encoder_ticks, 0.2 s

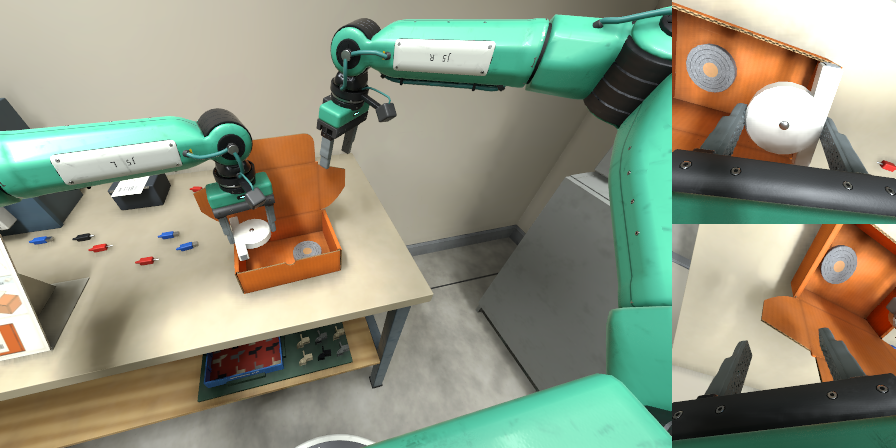R joints 118 33 -109 90 -69 76 -168, 656 -146 232, 15 13 -98, -65 76 0, 71. L joints 103 25 -99 99 -79 85 -96, 568 59 128, -1 1 -100, -20 98 1, 75. Torso joints 482. Base. Camera 136 -20 528, 71 -17 -69, -23 -97 0
3388,2427,810,3069,1258,2914,134,71,3216,2335,917,3172,1147,3014,951,75,482,0,0,2048

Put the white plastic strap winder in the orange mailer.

3388,2427,810,3069,1258,2914,134,71,3207,2304,928,3133,1145,3016,869,71,482,0,0,2048
